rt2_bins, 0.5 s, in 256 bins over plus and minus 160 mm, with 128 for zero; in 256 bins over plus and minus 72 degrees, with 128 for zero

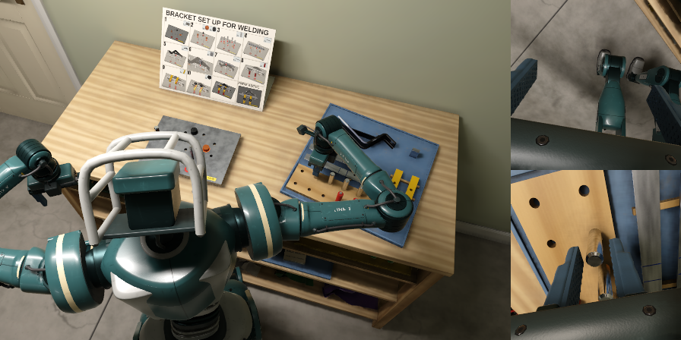R 276 -492 74, 0 0 -100, 71 -70 -1, 28. L 347 269 156, 0 0 -100, 0 -100 0, 110. Base. Camera -363 -70 1200, 52 -17 -84, -29 -96 1

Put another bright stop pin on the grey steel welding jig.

0 128 128 124 128 128 128 255 128 128 128 128 128 128 0 128 128 128
